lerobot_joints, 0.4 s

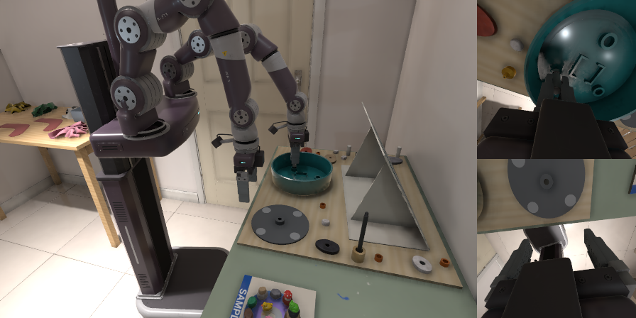R joints 10 19 38 112 0 11 0, 346 -238 935, 0 0 -100, -17 -98 0, 94. L joints -17 57 17 73 0 33 18, 511 49 869, 0 0 -100, 1 -100 0, 14. Torso joints 785. Base. Camera 394 -875 1367, -10 88 -47, 100 8 -6
{"right_j1.pos": 9.6, "right_j2.pos": 18.7, "right_j3.pos": 37.7, "right_j4.pos": 112.4, "right_j5.pos": 0.0, "right_j6.pos": 11.2, "right_j7.pos": 0.4, "right_grip.pos": 100, "left_j1.pos": -17.3, "left_j2.pos": 57.1, "left_j3.pos": 17.5, "left_j4.pos": 72.8, "left_j5.pos": -0.2, "left_j6.pos": 32.5, "left_j7.pos": 17.9, "left_grip.pos": 15, "t1.pos": 785.0, "forward.pos": 0.0, "left.pos": 0.0, "turn_left.pos": 0.0}

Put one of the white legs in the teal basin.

{"right_j1.pos": 9.6, "right_j2.pos": 18.6, "right_j3.pos": 37.7, "right_j4.pos": 112.5, "right_j5.pos": 0.0, "right_j6.pos": 11.2, "right_j7.pos": 0.4, "right_grip.pos": 100, "left_j1.pos": -17.2, "left_j2.pos": 58.5, "left_j3.pos": 17.7, "left_j4.pos": 72.0, "left_j5.pos": -0.2, "left_j6.pos": 31.7, "left_j7.pos": 17.8, "left_grip.pos": 0, "t1.pos": 785.0, "forward.pos": 0.0, "left.pos": 0.0, "turn_left.pos": 0.0}
